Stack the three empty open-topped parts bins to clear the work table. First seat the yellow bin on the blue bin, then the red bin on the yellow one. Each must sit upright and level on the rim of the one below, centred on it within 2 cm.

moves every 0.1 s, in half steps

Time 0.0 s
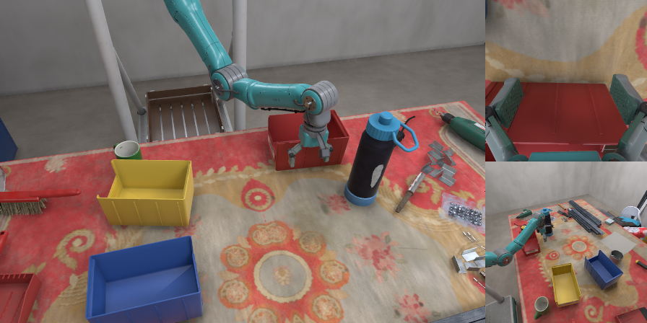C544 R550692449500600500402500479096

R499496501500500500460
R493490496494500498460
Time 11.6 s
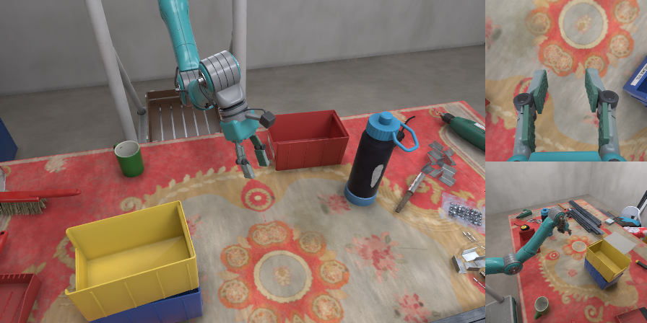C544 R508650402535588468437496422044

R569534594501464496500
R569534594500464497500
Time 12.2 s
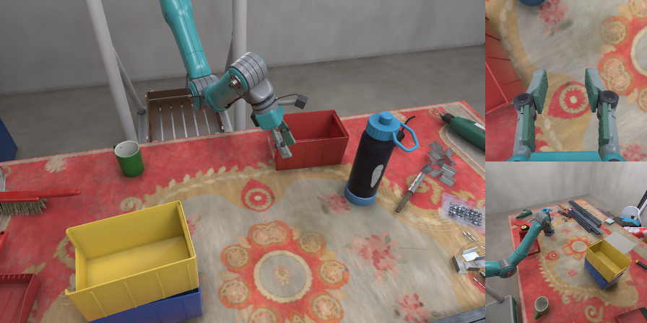C544 R532662435548587485475497403044

R567534597503464497500
R564532597504464498500
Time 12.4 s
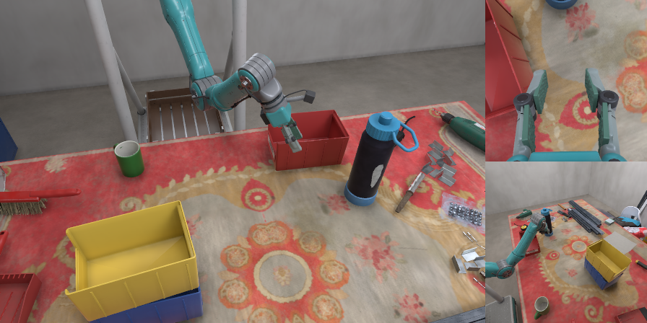C544 R539666446550586492488498401044

R556530590506466500500
R549526578506470500500
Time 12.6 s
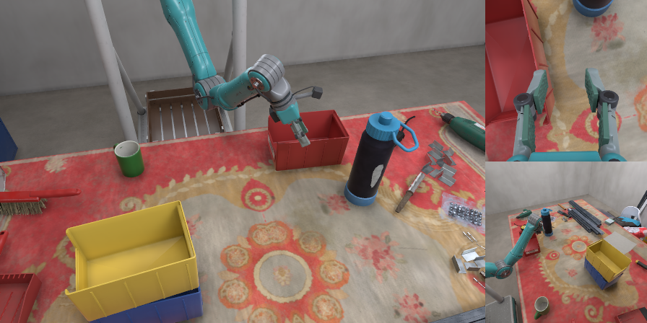C544 R546670456550586500501499400044

R536518559504476501500
R522510541504484501500
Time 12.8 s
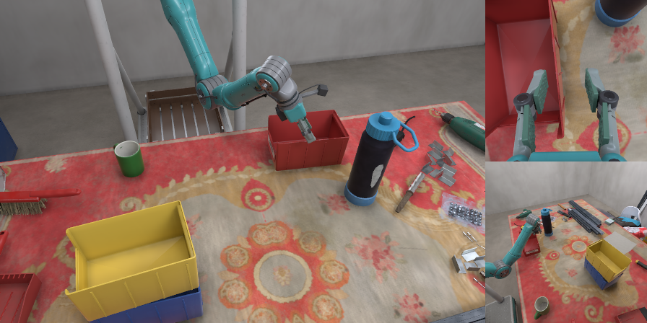C544 R550672462550587506510501401044

R510504522503492500500
hold
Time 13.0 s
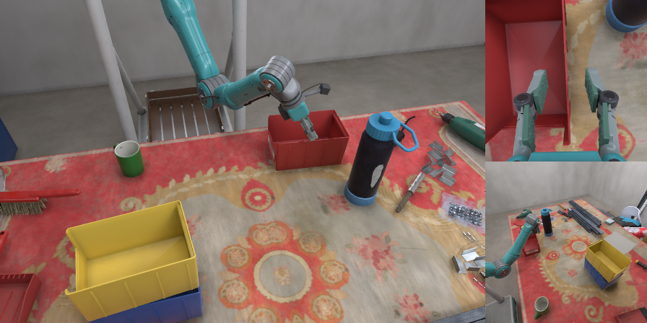C544 R551673465549587508513502401044

hold
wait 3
R497498500
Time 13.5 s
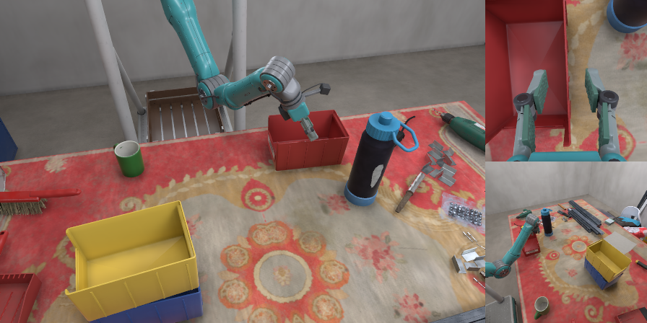C544 R551673465549587509514502401044

hold
hold
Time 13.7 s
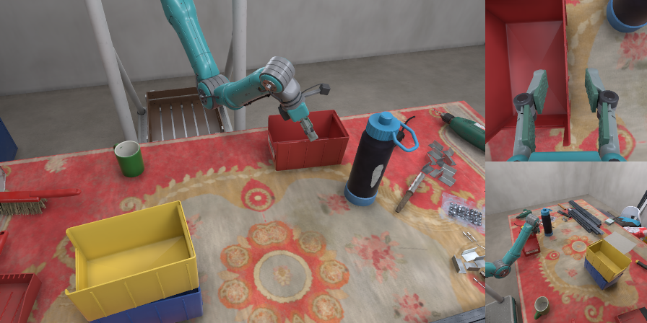C544 R551673465549587509513502401044

hold
R499516501
R496536502500498500500
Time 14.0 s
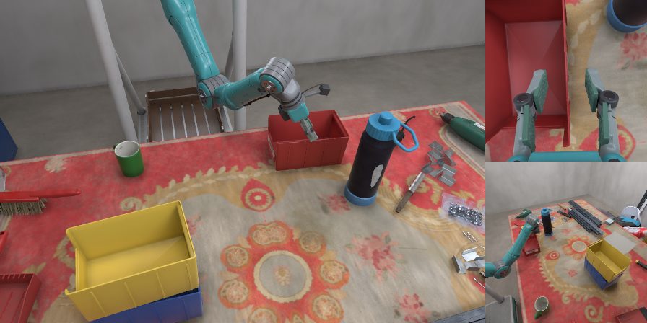C544 R551675465549587509513502401044

R496552502
R496558502
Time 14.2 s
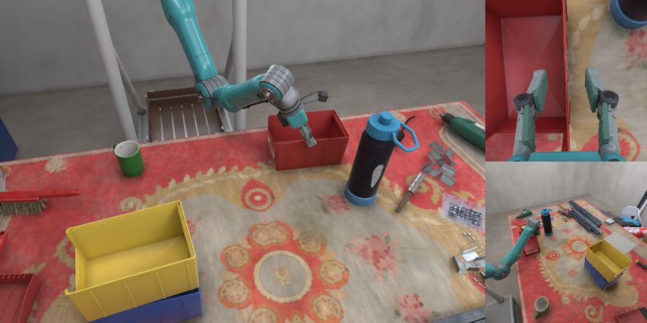C544 R551680464549587509514502401044

R497552503
R499540501
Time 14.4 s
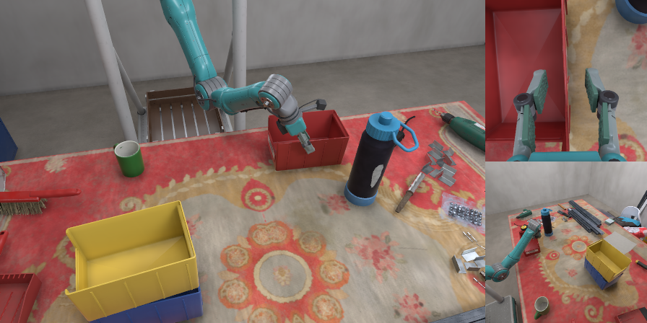C544 R551686465549587509514502401044

R499526501
R499514501
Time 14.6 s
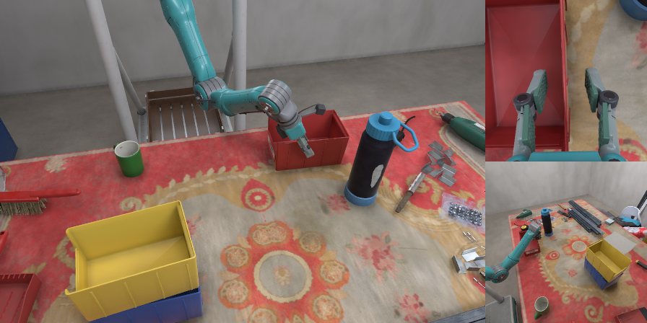C544 R551690465549587509514502401044

hold
hold
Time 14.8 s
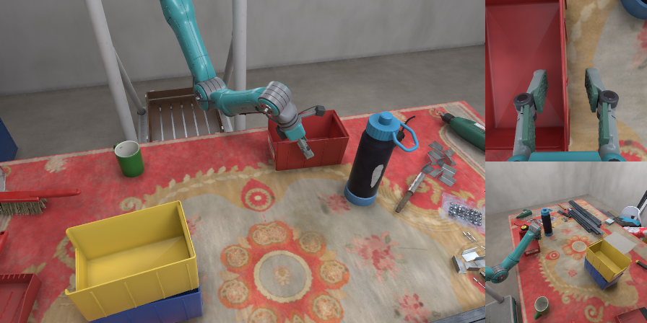C544 R551691465549587509514502401044

hold
R499498501500500500460
R499498501500498500460
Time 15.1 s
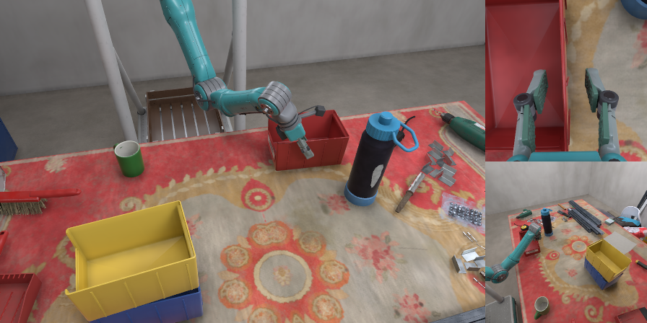C544 R551691465549587509515502401044

R499498501500500500460
hold
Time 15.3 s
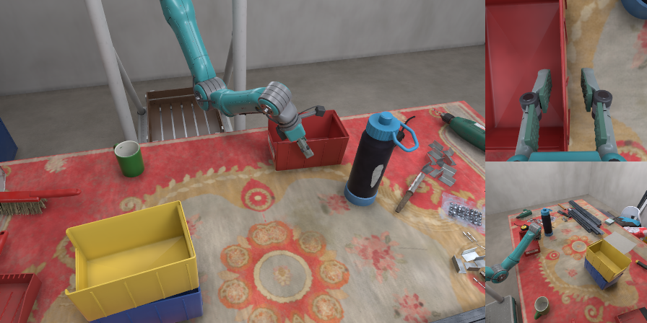C544 R551691465549587509515502401034

R499496501500500500465
hold
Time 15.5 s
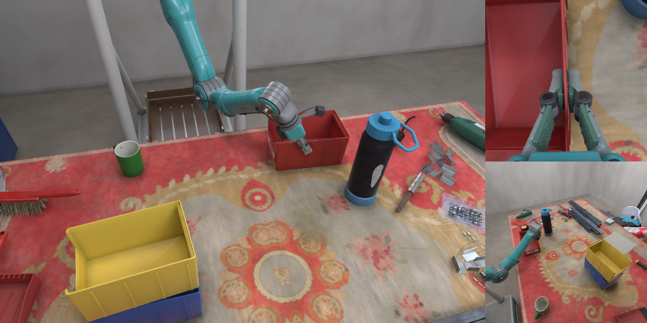C544 R551691465549587509515502401003

hold
hold
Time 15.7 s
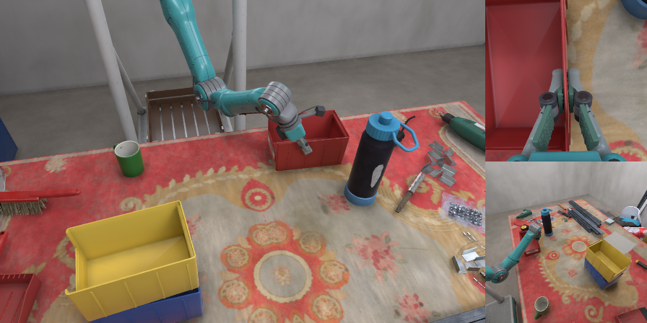C544 R551691465549587509515503401003

R499492501
R499484501
